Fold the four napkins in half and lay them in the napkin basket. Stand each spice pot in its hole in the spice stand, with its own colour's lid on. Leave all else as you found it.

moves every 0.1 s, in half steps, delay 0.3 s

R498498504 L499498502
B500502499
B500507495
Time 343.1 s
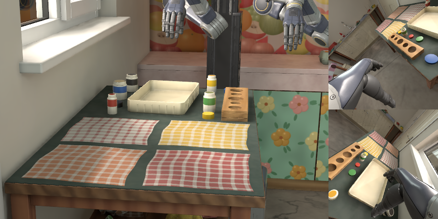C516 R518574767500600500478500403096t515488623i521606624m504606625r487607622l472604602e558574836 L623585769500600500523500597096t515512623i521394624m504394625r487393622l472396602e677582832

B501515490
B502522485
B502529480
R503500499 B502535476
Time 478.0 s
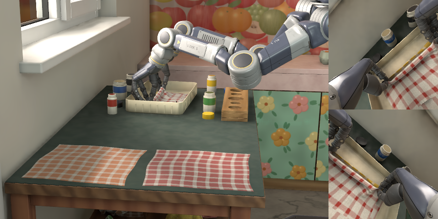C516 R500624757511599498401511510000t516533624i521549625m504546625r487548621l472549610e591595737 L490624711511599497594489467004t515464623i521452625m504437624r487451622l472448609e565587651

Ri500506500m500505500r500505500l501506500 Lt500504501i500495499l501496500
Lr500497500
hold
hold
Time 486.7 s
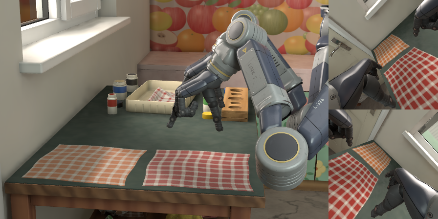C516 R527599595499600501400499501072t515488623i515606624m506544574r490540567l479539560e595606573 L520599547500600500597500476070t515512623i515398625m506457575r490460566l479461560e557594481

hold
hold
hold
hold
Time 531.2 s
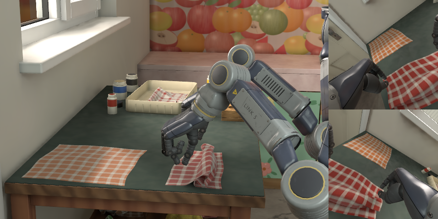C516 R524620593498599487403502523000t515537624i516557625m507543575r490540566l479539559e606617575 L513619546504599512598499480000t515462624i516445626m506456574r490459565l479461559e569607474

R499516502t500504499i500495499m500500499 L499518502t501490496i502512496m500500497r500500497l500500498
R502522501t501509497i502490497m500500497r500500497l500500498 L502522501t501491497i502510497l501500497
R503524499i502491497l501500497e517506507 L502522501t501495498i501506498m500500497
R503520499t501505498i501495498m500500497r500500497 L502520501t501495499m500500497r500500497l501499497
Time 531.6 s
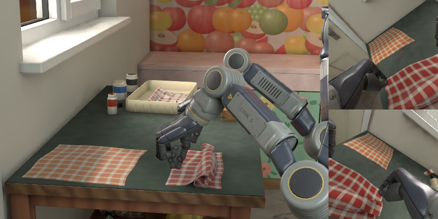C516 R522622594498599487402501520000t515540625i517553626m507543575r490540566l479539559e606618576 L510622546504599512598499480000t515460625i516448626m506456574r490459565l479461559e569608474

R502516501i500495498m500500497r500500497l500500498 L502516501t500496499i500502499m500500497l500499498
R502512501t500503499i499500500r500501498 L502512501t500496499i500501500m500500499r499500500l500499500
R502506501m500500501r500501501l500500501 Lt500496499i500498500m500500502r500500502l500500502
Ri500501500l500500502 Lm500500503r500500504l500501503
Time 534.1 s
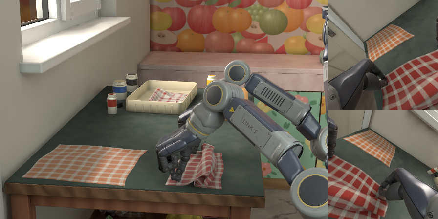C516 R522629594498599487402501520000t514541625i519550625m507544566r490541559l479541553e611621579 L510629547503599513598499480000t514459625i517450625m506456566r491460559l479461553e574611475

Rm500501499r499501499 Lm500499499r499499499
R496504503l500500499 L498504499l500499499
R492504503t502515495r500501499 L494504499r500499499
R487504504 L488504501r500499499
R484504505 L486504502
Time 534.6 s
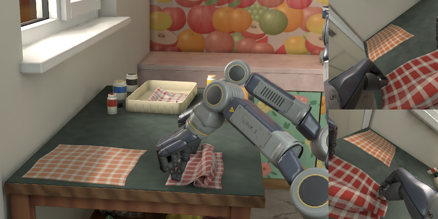C516 R522629594498599487402501520000t514541625i519550625m507545563r490542557l478542551e611621579 L510629547503599513598499480000t514459625i517450625m506455563r490458557l478459551e574611475

R481504506 L485504503
R479504505 L485504503
R479504505 L486502502i502512495
R481506506 L485504503t503483495
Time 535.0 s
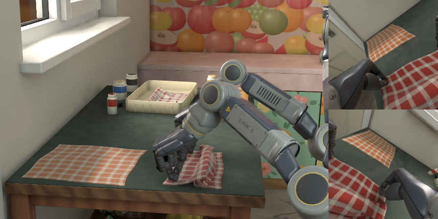C516 R520629594498599487402501520000t513541625i519549625m507545563r490543556l478542551e609620578 L508629547503599512598499480000t513460625i517451625m506455563r490457556l478458551e573611475

R481506506 L485504503
R481504506 L485504503
R481504506 L485504503
R481504506 L485504503
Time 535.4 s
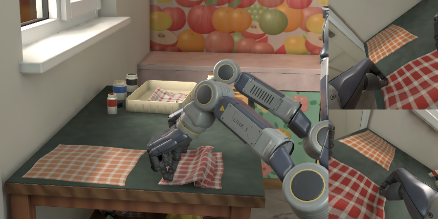C516 R515629595498599487402501520000t513540625i519549625m507545563r490543556l478542551e605618577 L505629547504599512598499480000t513460626i517451625m506455563r490457556l478458551e570609476

R481504506 L485504503
R481504506 L485502503
R481504506 L485504503
R481504506 L487504504
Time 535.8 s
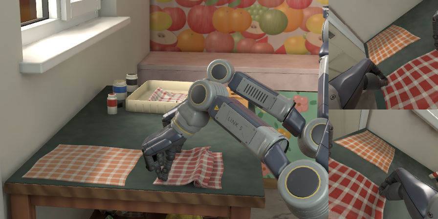C516 R511629596498599487402501520000t512541625i519548625m507545563r490543556l478542551e601616576 L502629548504599512598499480000t513460626i517451625m506455563r490457556l478458551e568608477

R481504506 L486504502
R481504506 L485504503
R481504506 L485504503
R481504506 L485504503
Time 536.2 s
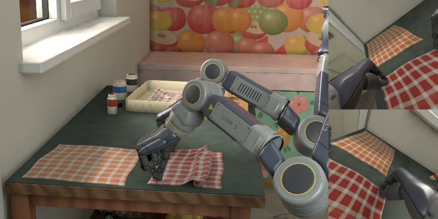C516 R507629597498599487402501520000t512541625i519548625m507545563r490543556l478542551e598615576 L499629549504599512598499480000t513460626i517451625m506455563r490457556l478458551e566607478

R482506504 L486504502
R486504506 L488504501
R488504505 L492504503
R491504504 L492504503
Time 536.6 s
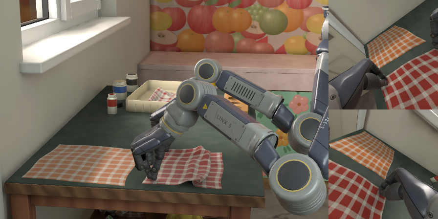C516 R503629597498599487402501520000t512541625i519548625m507545563r490543556l478542551e595613575 L496629549504599512598499480000t513460626i517451625m506455563r490457556l478458551e565606478

hold
hold
hold
L500504500
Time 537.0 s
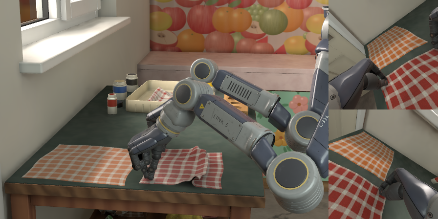C516 R501629598498599487402501520000t512541625i519548625m507545563r490543556l478542551e592612575 L494629549504599512598499480000t513460626i517451625m506455563r490457556l478458551e563605479

hold
hold
hold
hold
hold
hold
hold
hold
hold
hold
hold
hold
hold
hold
hold
hold
Li502513495
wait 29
R501490503 L500490500499498502500
R501476503 L500474500
R504466500 L506466501
R513466498 L516468499
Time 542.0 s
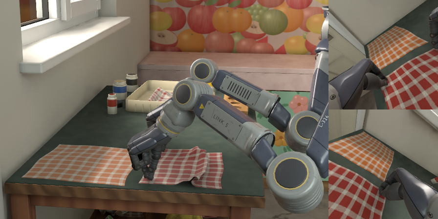C516 R501629598498599487402501520000t512541625i519549625m507545563r490543556l478542551e593612575 L494629549503599512598499480000t513460626i517451625m506455563r490457556l478458551e563605479

R528472494 L529472497
R542478493t504503499i498500500m500500502r500499502l501499502 L541476494t502497499i499498501m500501503r500501502l501501502
R555482490t503501499i498502500m500499506r500498505l501499505 L555482490t502498499i500498501m500501506r500502505l501502505e521510486
R563486488t503502499m500499508r500498506l501498506 L564488490i500498501m500501508r500502507l501502506e527514483
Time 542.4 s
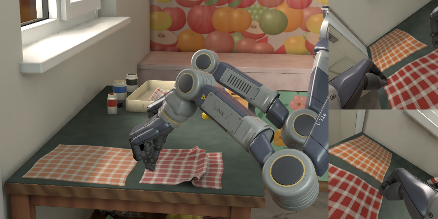C516 R503623598498599487402501520000t512542625i519549625m507545563r490543556l478542551e591610574 L496623549502599512598500481000t513459626i517451625m506455563r490457556l478458551e562604479

R566490490t502504498i500498499r500499505 L568490490500500500500t502496498i501501499m500500507r500501506l500501505e532518487
R566492490500498500500t502502500i500502501m500500504r500500504l500499503 L569492489t502495498i501504499m500500504e532520490
R562496489m500500503r500500503l500500502 L564496490m500500501r500500501e531520492
R557500489l500500502 L558500492t501497499i500499500e532520494
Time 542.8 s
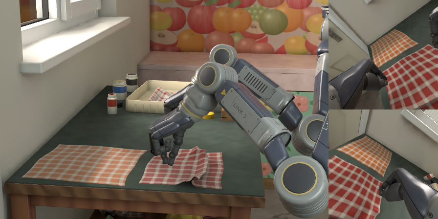C516 R515619595498599487402500520000t512540625i517549625m507544569r490541561l479540556e598613574 L508619547502599513598500481000t513460625i517448626m507456570r490459562l479461556e566606476

R555506490t502505498i500499499 L555506490t501494498i500502499e537520494
R552510491t502506498 L554510492m500500499
R547510493t502505498m500500499r500500499l500500499 L547510493t501498499i500498500m499500500
R539510494t502502500i500503501m499500500r500499500l501500500e538514527 L539510494m500500501r500500501l500500501
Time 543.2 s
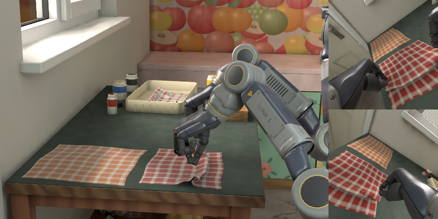C516 R528619592497599487402500519000t512540625i517551626m507544573r490541565l479539558e608619577 L522619544502599513598501481000t513460625i518449625m507456572r490459564l478461557e574611474

R530510495r500500501 L530508495m500500502r500500502
R520506497m500500501l500500501 L519506499t501496499i500498500
R510502498t502506498i500497499r500501500 L509502500i500499500
Rt502507498i501494498m500500499r500500498l500500499
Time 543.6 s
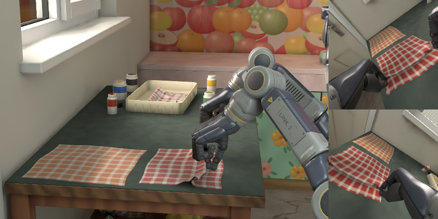C516 R537621590498599487402500519000t512539625i518550625m506544573r490540564l479539558e618623583 L531621542502599513598501481000t513461625i518450625m506456572r490459564l478461558e583616473

Rt502506498i501495498m500500497r500500497l501500497 L502500501i500498500
R502500501t502504499i500499500r500500497
Rt502501500i500503501m500500499r500500499l500500499
Rm500500502r500500502l500500502
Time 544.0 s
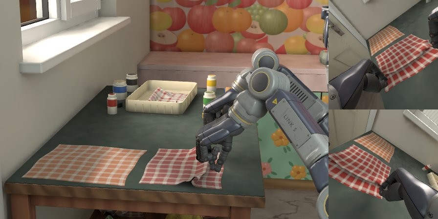C516 R539621590498599487402500519000t512541624i518550625m506544573r490541564l479539558e621625586 L533622542502599512598500481000t513461625i518451625m506456573r490459565l478461558e586617473

Rt502504498i500498499
Rt502507498i501494498m500500501r500500501l500500501
Rt502511496i501489496m500500497r500500497l500500498
Rt501505499i500496499
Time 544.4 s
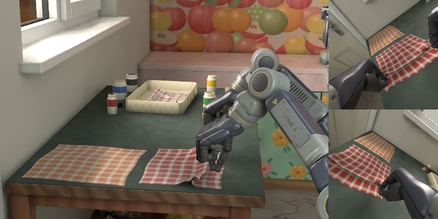C516 R539622590498599487402500519000t513540625i518553626m506544572r490540564l479539558e621625586 L533622542502599512598500481000t513461625i518451625m506456573r490459565l478461558e586617474

Rm500500497l501500498
Rt502503499i500497499m500500497r499501498l500501498
Rm500500498 Lt501497499
Rt502504498m500500499
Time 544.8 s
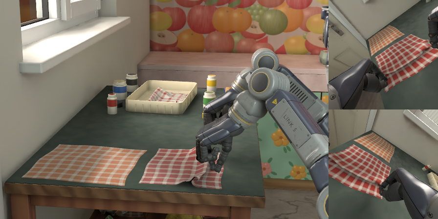C516 R539622590498599487402500519000t513542624i518552626m506544569r490540562l479539556e621625586 L533622542502599512598500481000t513461625i518451625m506456573r490459565l478461558e586617474

Rt501503498i500499499m500500501r500500501l501500500
Rt501503499i500500499m500500502r500500502l501500501 Lt501496499
Rt501503499m500500502l501499502
Ri500501500m500500502 Ll501500500
Rt501503499i500502500m500500502r500500501
Rr500500501l500500501
hold
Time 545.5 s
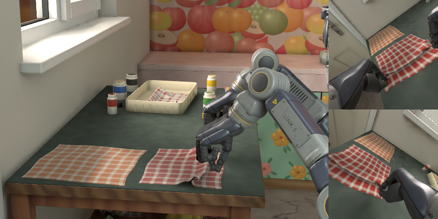C516 R539622590498599487402500519000t513539624i518549625m506544569r490541562l479540556e621625586 L533622542502599512598500481000t513461625i518451625m506456573r490459565l478461558e586617474

Rt501504499
hold
hold
hold
hold
Rt501503499 Lt501497499
hold
hold
Lt501496499
Lr500500499
hold
Lm500500499
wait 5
R502506501 L503506499t501497499
R502514501 L503514499
R502516501 L503516499
R502516501500502500500 L504516502t501496499i500498500
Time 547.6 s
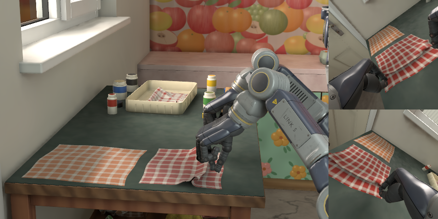C516 R539622590498599487402500519000t512539624i519549625m506544571r490541563l479539557e621625586 L533622542502599512598500481000t513461624i518451625m506456572r490459565l479461558e586617474

R503516499 L504516502
R503516499 L504514500501502498500
R502516501 L503514499
R502514501 L503514499
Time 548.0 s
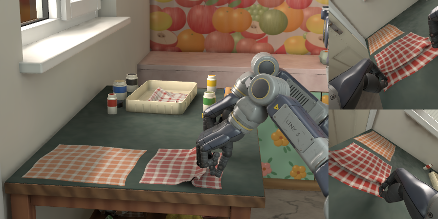C516 R539625590498599487402501520000t512539624i519549625m506544571r490541563l479539557e623626591 L533625542502599512598500481000t513462624i518451625m506456572r490459565l479461558e590618474

R502508501 L502510501
R502502501
hold
hold
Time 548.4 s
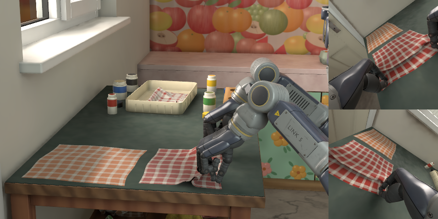C516 R539629590498599487402501520000t512539624i519549625m506544571r490541563l479539557e626627596 L533629542503599513598499480000t513461624i518451625m506456572r490459565l479461558e594619474

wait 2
R502500501 Lt501497499
R502502501 L502500501
R503504499 L502502501
R503504499t502508498i501497498m500500499r500500499l500500499
Rt502513496i501492496m500500497r500500498l500501498 L502502501t501489497i501507497m500500498r500500498l500500498
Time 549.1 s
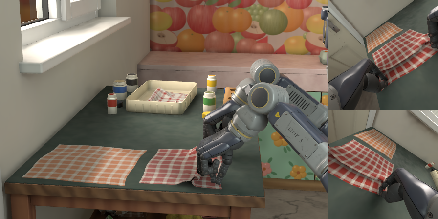C516 R539629590498599487402501520000t512539624i519549625m506544571r490541563l479539557e626627597 L533629542503599513598499480000t513461624i518451625m506456572r490459565l479461558e594619474

R502504501t503514496i501491496r500500497l501501498 L502502501t502485496i502511495m500500497r500500497
Rt503514496i500491496m500500497l501501498 L502502501t502484496m500500497l500500497
Rt504514496m500500497r500500497l501501498 Lm500500497r500500497
Rt504514496m500500497l500500498 Lm500500497r500500497l501499498
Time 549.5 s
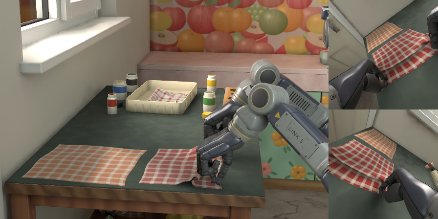C516 R539629590498599487402500520000t512540624i519548625m506544570r490541562l478540557e626628598 L533629542503599513598500480000t513461624i518451625m506456572r490459564l479461558e594619474

Rm500500497r500501497l500500498 Lt503486496m500500497l501499498
R499504502t504514496m500500497l500500498 Li497510496m500500497r500500497l500499498
Ri500489495m500501498r500501498l500501498 Lt503487496m500500497l500500498
Rt504514496r500501498 Lm500500497r500499497l500500498
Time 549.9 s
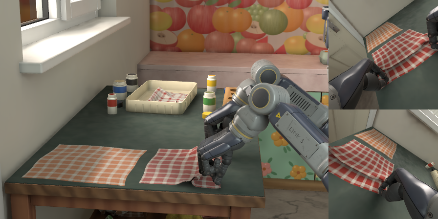C516 R540629590498599487402500520000t512541624i519548625m506544566r490541559l479541554e626628598 L534629542503599513598499480000t513458624i522453625m506456568r490460561l479460555e594619474

Rm500501499l500501499 Lt505486496i500513495m500499498l500499498
Rr500501499 Lt505486496
R501504503t505515496 L501504498m500499499r499499499
R506504501 L504504497r499499499
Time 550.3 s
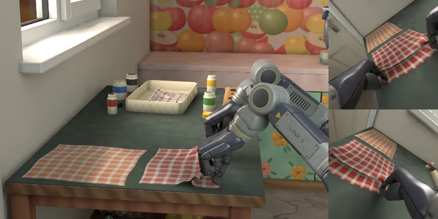C516 R540629590498599487402501520000t512542625i517549625m506544563r490542557l478541552e626628598 L534629542503599513598499480000t511457625i519451625m506456564r490459558l479460552e594619474

R512504499 L508502497r499498499
R518504500 L513502496
R522504500 L516504495
R526504498 L518502496
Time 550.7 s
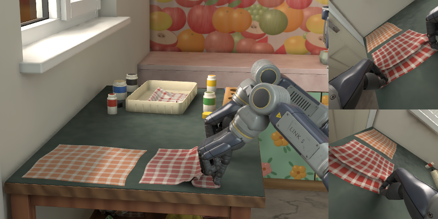C516 R540629589498599487402500520000t511543625i517551625m506545563r490543556l478542551e626628599 L534629542503599513598500480000t511456625i520453624m506455563r490458556l478458551e595620474

R524504497 L520502497
R524504497 L520502497
R525504495 L518504496
R524504497 L518504496498498499500
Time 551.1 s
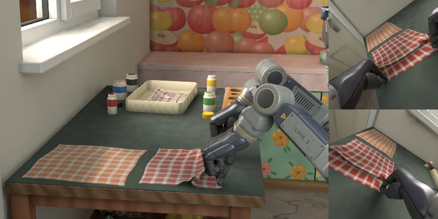C516 R543629589497599487402500520000t510546624i516552626m506545563r490543556l478542551e628629607 L536629541503599513598500480000t510455624i520453624m506455563r490457556l478458551e598620473

R524504497 L518502496
R524504497 L520502497
R522504496 L518504496500500500500
R521504495 L515504497
